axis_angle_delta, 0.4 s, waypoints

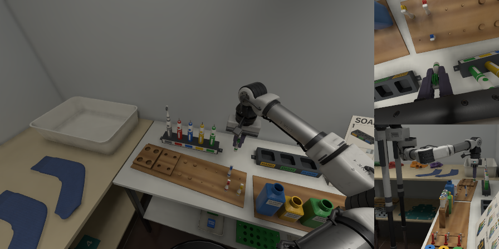R 712 -101 961, 0 0 -100, 14 99 0, 10. Base. Camera 253 16 1427, 75 15 -65, 19 -98 0

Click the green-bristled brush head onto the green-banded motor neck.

position: 5.7 5.1 6.8; rotation: -0.02 -0.11 0.99 2.6; gripper: 0.0
base: 0.0 0.0 0.0
